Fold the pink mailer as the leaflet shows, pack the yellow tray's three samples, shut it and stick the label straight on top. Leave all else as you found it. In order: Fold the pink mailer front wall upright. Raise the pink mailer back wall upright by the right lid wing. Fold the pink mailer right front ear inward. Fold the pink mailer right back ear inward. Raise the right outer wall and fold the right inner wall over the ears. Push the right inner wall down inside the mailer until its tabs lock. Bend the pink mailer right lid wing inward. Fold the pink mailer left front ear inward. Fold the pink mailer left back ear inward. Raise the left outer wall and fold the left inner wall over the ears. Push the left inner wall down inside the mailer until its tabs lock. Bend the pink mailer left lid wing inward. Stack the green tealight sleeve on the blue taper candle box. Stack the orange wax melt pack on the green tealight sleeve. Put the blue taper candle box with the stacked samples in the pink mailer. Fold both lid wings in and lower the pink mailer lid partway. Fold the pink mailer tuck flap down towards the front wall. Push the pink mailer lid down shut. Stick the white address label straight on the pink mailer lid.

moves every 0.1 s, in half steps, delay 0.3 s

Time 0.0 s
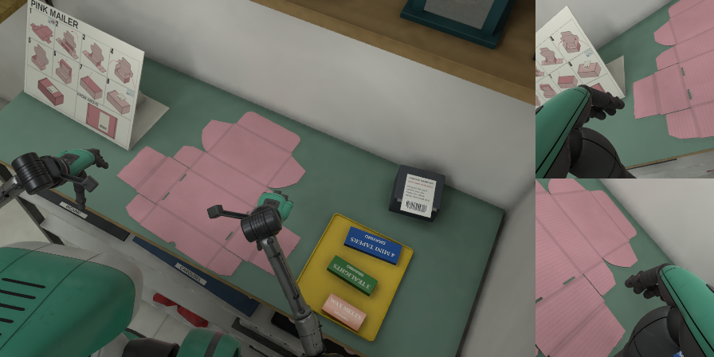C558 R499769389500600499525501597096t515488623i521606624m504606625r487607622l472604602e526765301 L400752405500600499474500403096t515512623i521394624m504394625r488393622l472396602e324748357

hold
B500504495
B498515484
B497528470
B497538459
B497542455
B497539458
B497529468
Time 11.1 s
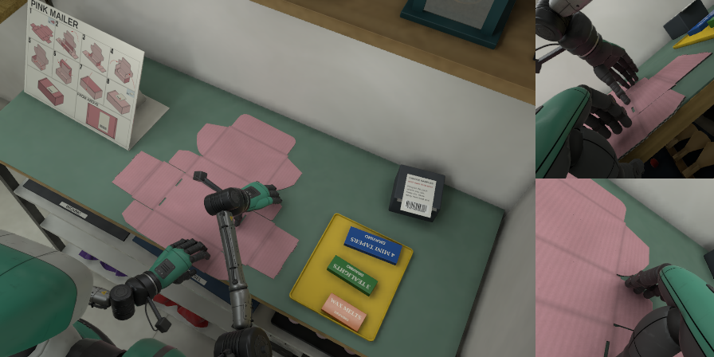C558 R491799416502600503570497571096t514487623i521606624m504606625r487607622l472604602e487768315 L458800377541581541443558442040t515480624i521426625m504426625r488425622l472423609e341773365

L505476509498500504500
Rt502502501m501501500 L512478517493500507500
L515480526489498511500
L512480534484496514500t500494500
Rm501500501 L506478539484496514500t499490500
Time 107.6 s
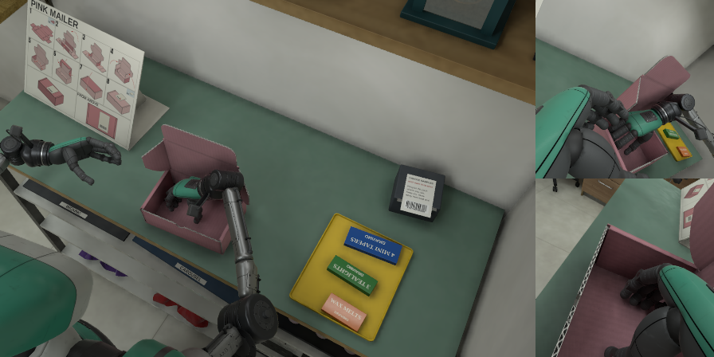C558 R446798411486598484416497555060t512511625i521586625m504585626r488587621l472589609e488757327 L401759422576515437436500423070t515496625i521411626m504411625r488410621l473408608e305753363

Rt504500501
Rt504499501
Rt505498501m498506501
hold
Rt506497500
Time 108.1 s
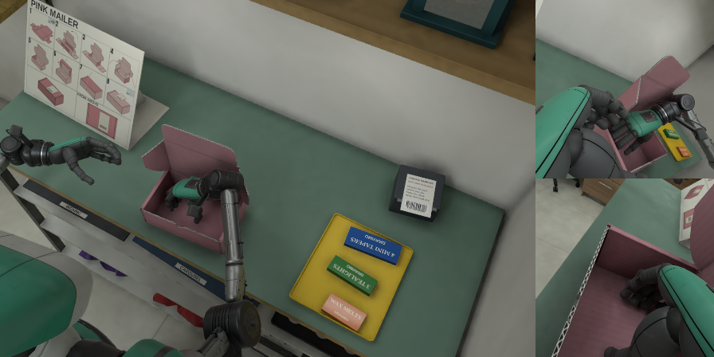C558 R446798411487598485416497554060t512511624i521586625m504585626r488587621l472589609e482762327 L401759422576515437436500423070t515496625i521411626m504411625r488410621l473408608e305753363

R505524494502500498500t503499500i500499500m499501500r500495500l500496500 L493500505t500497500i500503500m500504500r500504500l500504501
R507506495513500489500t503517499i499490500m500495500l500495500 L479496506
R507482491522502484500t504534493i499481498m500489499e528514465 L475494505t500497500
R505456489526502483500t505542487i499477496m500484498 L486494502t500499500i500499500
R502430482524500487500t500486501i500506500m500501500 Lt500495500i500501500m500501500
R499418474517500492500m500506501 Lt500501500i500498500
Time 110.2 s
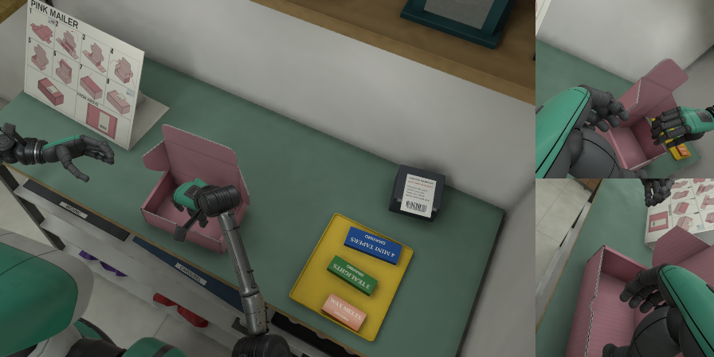C558 R456773395502600505428498569053t515513624i521581625m504581625r488582621l472584609e496764310 L397758422576515437436500423062t515492625i521414626m504415625r488414621l473412609e303751361

R586492456496536502500
R591494458498536500500
R593494460498536500500e517494436
R593494460500538500500e513494441
R593496462500538500500e511492443
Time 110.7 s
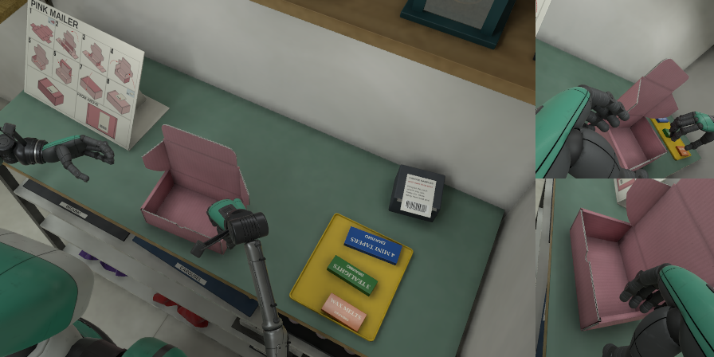C558 R479770381500600500458500591053t515513624i521581625m504581625r488582621l472584609e506764289 L397758422576515437436500423062t515492625i521414626m504415625r488414621l473412609e303751361

R593498464498536500500
R592498466498536500500
R590500468498536500500
R590500468500536498500
R590502470500536498500
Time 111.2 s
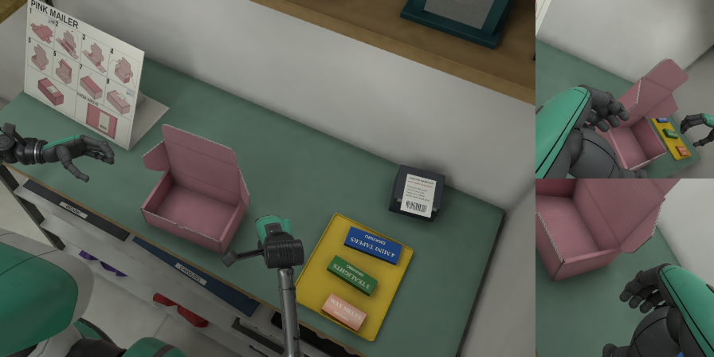C558 R501769372499600500487500599053t515513624i521581625m504581625r488582621l472584609e508762277 L397758422576515437436500423062t515492625i521414626m504415625r488414621l473412609e303751361

R588502470500534500500
R588502470498534500500
R590502470498536500500
R590500470500536500500e499500492
R588500468500536498500
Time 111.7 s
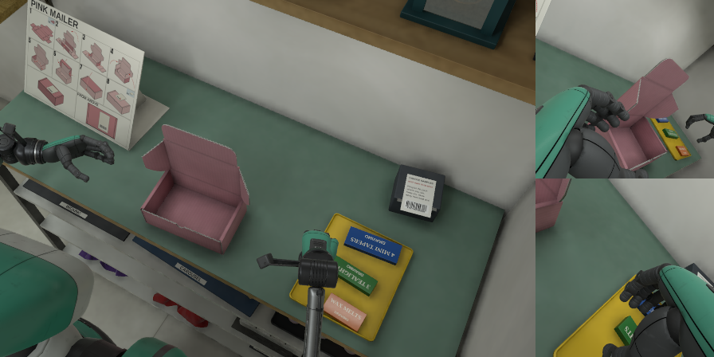C558 R527769363499600500523500597053t515513624i521581625m504581625r488582621l472584609e509760266 L397758422576515437436500423062t515492625i521414626m504415625r488414621l473412609e303751361

R588502468498536498500
R590500470498536498500
R577500475500532500500
R544500485500518500500
hold
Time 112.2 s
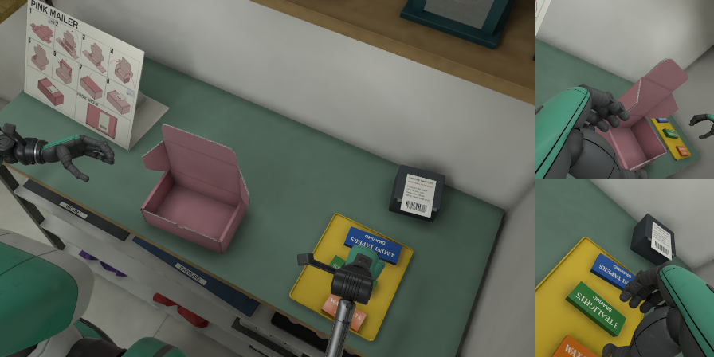C558 R548770356500600500550500586053t515513624i521581625m504581625r488582621l472584609e509759265 L397758422576515437436500423062t515492625i521414626m504415625r488414621l473412609e303751361

R500500500
hold
hold
L500498500
L498498498
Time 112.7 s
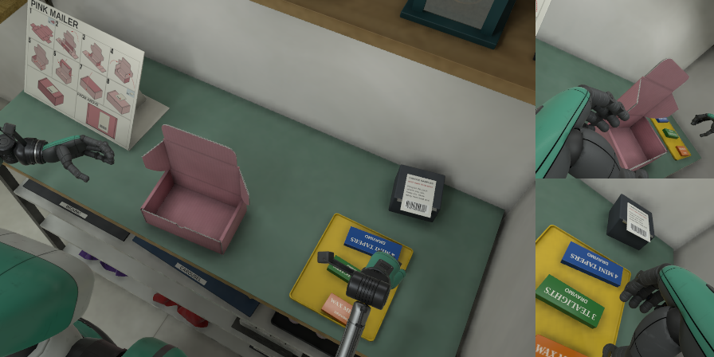C558 R557770353500600500560500580053t515513624i521581625m504581625r488582621l472584609e510758265 L397758422576515437436500423062t515492625i521414626m504415625r488414621l473412609e303751361

L499496494
L499496494
hold
hold
R494526521t500499500m500501500r500501500
R485552543
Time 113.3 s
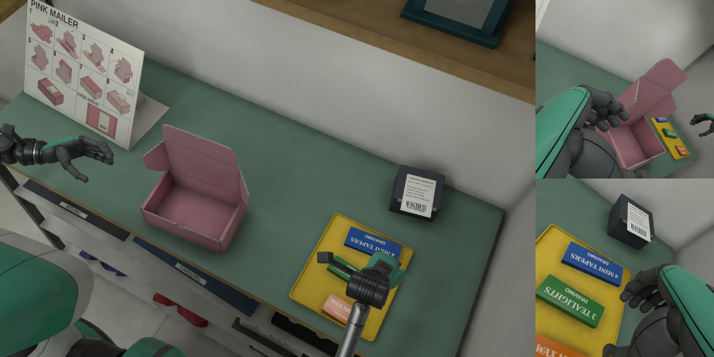C558 R557770353500600500560500580053t515513624i521581625m504581625r488582621l472584609e510758265 L397757422576515437436500423062t515492625i521414626m504415625r488414621l473412609e302751361

R482566552500498500500
R482566550
R485566547502498500500
R485564541
R491558525
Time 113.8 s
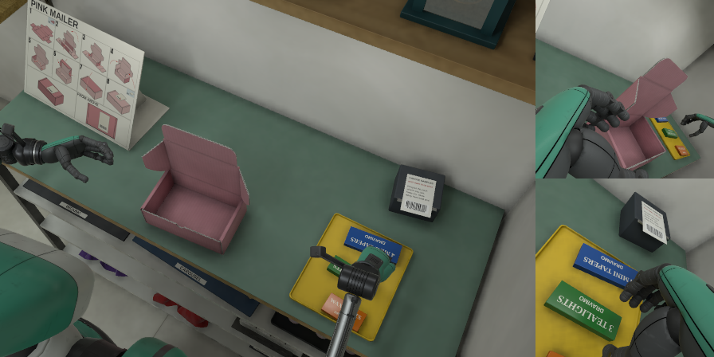C558 R554781361500600499559501581055t515512624i521581625m504582625r488583621l472584609e509760268 L397757422576515437436500423062t515492625i521414626m504415625r488414621l473412609e302751361

R497550510500500498500
R498538500
R498524498
R500512500
hold
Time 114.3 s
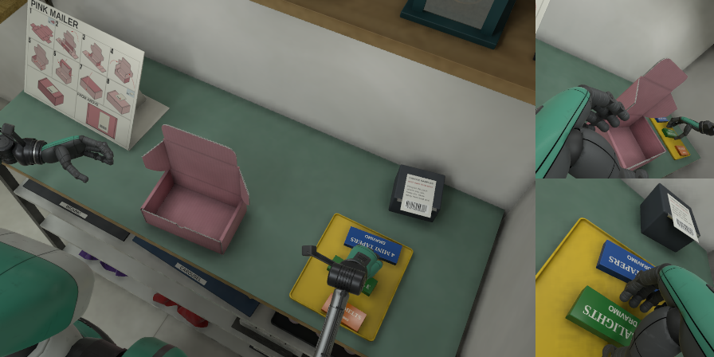C558 R551796368500600500558500581055t515512624i521581625m504582625r488583621l472584609e505765273 L397757422576515437436500423062t515492625i521414626m504415625r488414621l473412609e302751361

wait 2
Rt500506500i500494500m500495500r500494500l500495500
Rt500512500i500489500m500489500r500489500l500489500
Rt500512500i500488500m500488500r500488500l500488500
Rt500502500i500500501m500501500r500495500l500495500
Rt500505499i500499500m500502500r500497500l500498500
